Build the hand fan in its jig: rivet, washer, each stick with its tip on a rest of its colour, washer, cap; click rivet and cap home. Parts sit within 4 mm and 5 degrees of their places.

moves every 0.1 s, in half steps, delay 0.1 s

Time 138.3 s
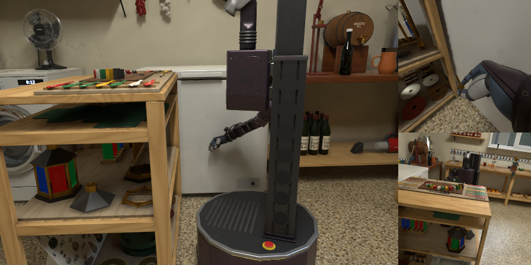C516 R515637661439571463448499585003t512528604i513551605m506537556r491535549l482534545e587572613

R498450500t502506498i501495499e496452500
R498452500e496454500
R500458498e494458498
R500464498e490462499
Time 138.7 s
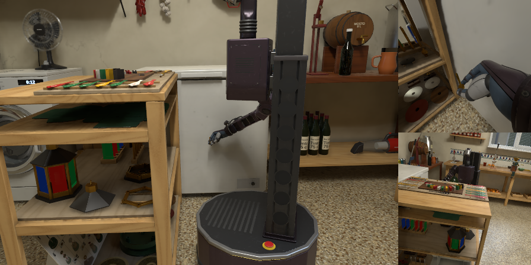C516 R515628662439571463448499585003t513529604i513552606m506537556r491535549l482534545e586563612

R500472498e492470498
R498480500e494480500
R500486500e498488502
R500492500e500494502
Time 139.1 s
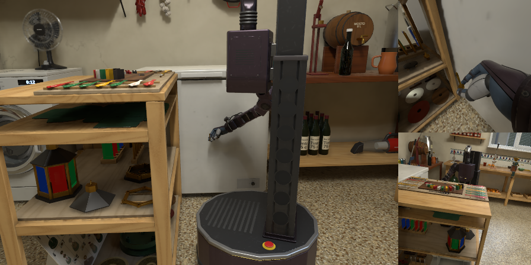C516 R515624661439570463448500585003t513529604i514552606m506537556r491535549l482534545e585558612

hold
hold
hold
R500492500
R498482500e500484502
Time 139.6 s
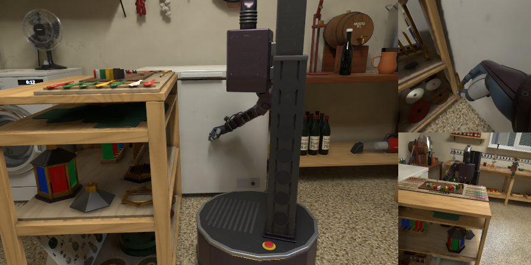C516 R515624662439570463448500585003t513529604i514552606m506537556r491535549l482534545e585558612

R498468498e496470500
R498456498e494458498
R500448498e500452500
R500440500e508446504
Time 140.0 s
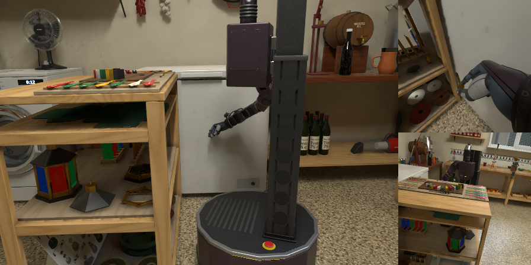C516 R515616662439570463448500585003t513529604i514552606m506537556r491535549l482534545e585551612

R500440500e508446506
R500448498e502450502
R500452498e498454500
R498452498e498454500
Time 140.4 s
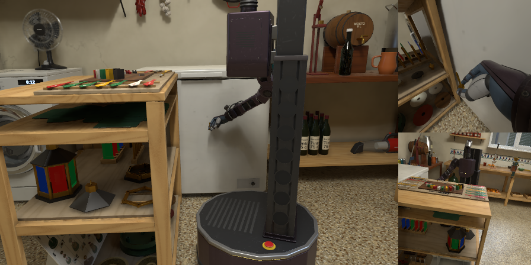C516 R515605662439571463448499585003t513529604i514552606m506537556r491535549l482534545e586540613

R498452498e500454502
R498454498e498454502
R500452498e498454500
R500450500e498452500
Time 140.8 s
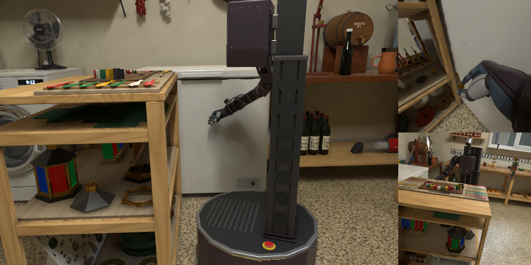C516 R515597662439570463448500585003t513529604i514552606m506537556r491535549l482534545e587531613

R500450500e498452500
R498452500e498452502
R498452498e498454500
R498452498e498454500
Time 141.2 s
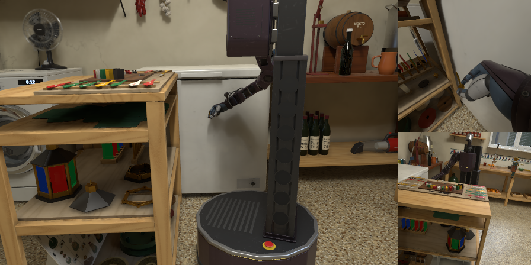C516 R515587662439570463448499585003t513529604i514552606m506537556r491535549l482534545e587522613

R500452498e498454500
R500452498e498454500
R500452500e498454500
R500454498e498454500
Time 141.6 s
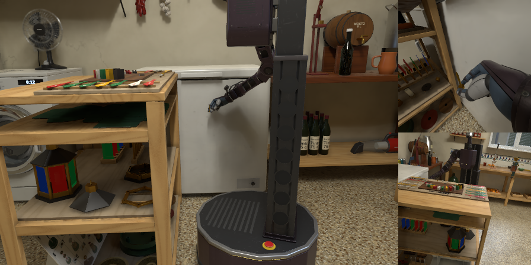C516 R515578662439571463448499585003t513529604i514552606m506537556r491535549l482534545e587513613

R498456498e494456500
R498462498e488460499
R498472500e488470499
R500484498e492484498
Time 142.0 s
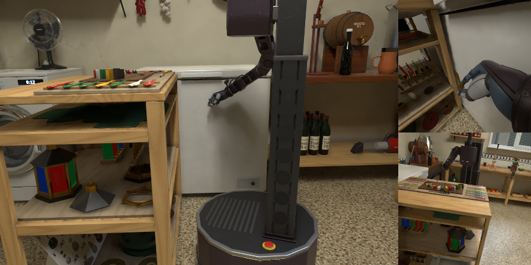C516 R515571662439570463448500585003t513529604i514552606m506537556r491535549l482534545e585505612

hold
hold
hold
R498496496
R497494490
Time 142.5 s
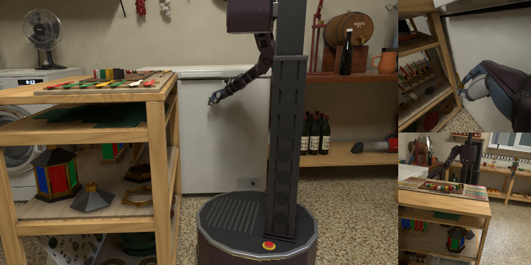C516 R515570661439570463448500585003t513529604i514552606m506537556r491535549l482534545e585504612

R497486482500498500500
R496476472500496500500
R494460464500492498500
R491446456500488500500i500493498
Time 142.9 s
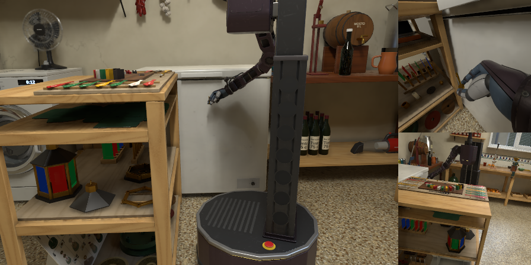C516 R515567658440571462447500585003t513529604i514552606m506537556r491535549l482534545e591501612

R487430453500482500500t501506498i501492497m500500499
R481420451500476500500t501508498i501490497r500501499l500500499e541422552
R475410451500470500500t502509497i502490497m500501498e528402572
R473408451498468500500t502511496i502489496e513396577
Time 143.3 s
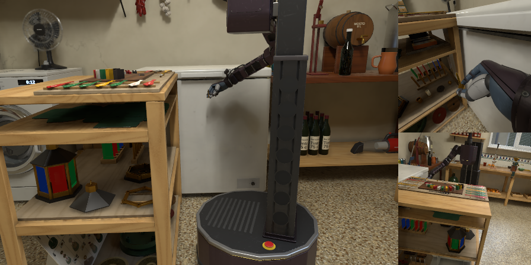C516 R512554649446571456436500577003t513529604i513551605m506537555r491535548l482535544e599487621

R471408452498468500500t501513496i502488496r500501499e500402568
R469408450500466500500t501512496m500500499l500501499e493412556
R465408452500466502500e485422549
R463406452500466502500e478428543
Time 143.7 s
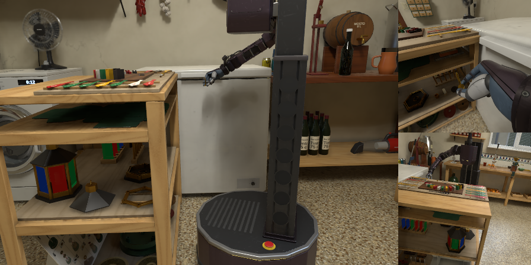C516 R508536639457571445421500562003t513529604i513551605m506538553r491536547l481535543e598468633

R461406458498466500500e476440535
R462408464498466500500
R460408474500466500500e475472521
R461408482500466500500e479490515
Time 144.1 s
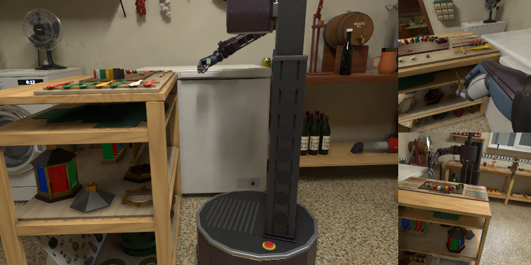C516 R501519631470571436409500542002t513529604i513551605m506538553r491537547l481535543e593458640

R463412492500468500500e471500516
R466420498500472500500
R472432500500476500500
R478446497500482500500t500508497i501492497
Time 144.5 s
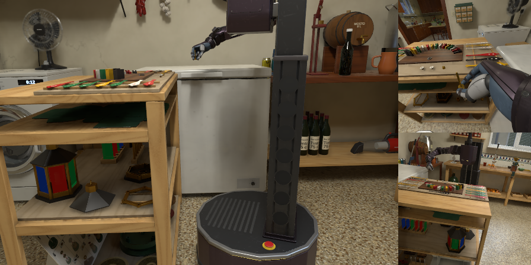C516 R494501630485571431402500521002t513529604i513551605m506538553r491537547l481535543e587456643

R484464497498486500500t500504499i501495499
R490478499m500500501r500499501l501499501
R494490498500496500500m499499502
R498496498l501499502
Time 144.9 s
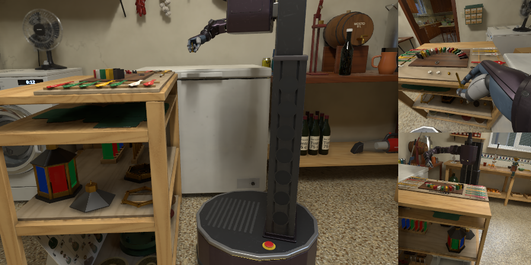C516 R492496630490571430401500515004t513528604i514551606m506538553r491536548l481535543e584454645

hold
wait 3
R498500496
hold
hold
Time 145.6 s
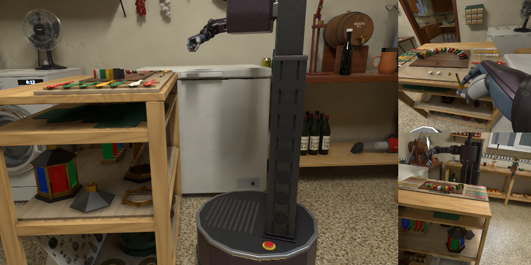C516 R492496630490571430401500515003t513528604i514551606m505537555r491536548l482534545e583454645

hold
R500502498500496500500e496508500
R502506496502490500500e492506502
R502510494504482500500
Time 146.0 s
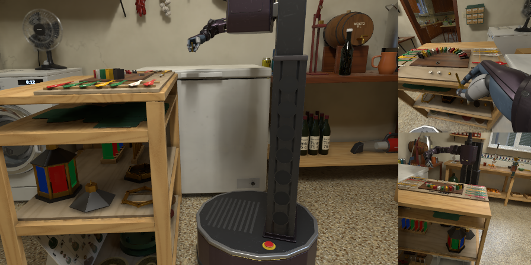C516 R492496629492571430401500512003t513528604i514551606m505537555r491536548l482534545e583455645

R502516492506476500500
R502518492506470500500
R504520492506468500500
R503520490506468502500
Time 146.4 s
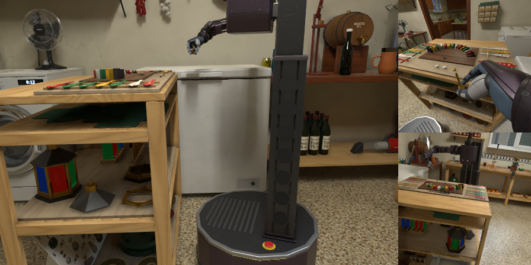C516 R493500628505573432400500493003t513528604i514551606m505537555r491536548l482534545e576450648

R503518490506470502500
R504514492504478500500
R502510494502484500500e470474508
R502504496502492500500e482482503
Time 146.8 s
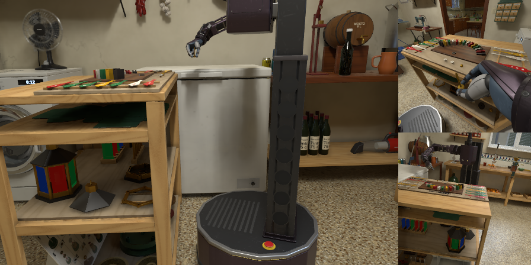C516 R494503627515575436402500478003t513528604i514551606m505537555r491536548l482534545e569445650

hold
R500500498
hold
hold
hold
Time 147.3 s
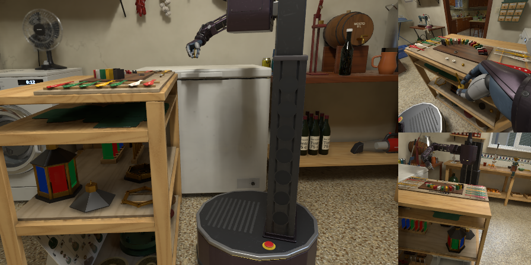C516 R494504627515576436403500476003t513528604i514551606m505537555r491536548l482534545e568443650

hold
Re506510500
hold
hold
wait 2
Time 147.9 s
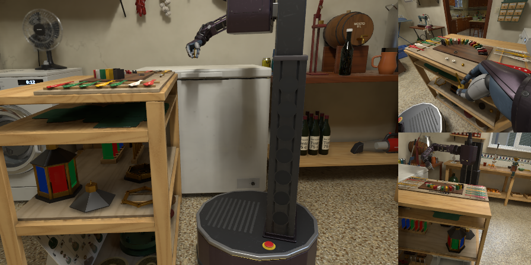C516 R494503627515576436403500476003t513528604i514551606m505537555r491536548l482534545e569445650

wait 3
R500498500
R500496500500502500500
R500496500
R502496500500504500500
hold
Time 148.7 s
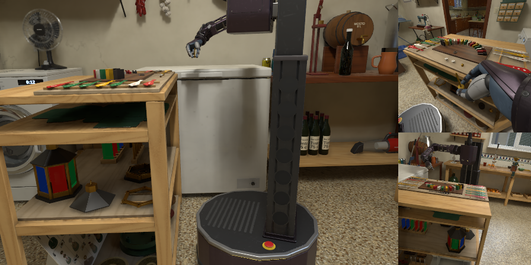C516 R494503628514575436402500478003t513528604i514551606m505537555r491536548l482534545e570445650

R500496500502504498500e504498500
R500496500502504498500t502505498i500495498r500500501
R500496500
R500496500500504500500e512510499
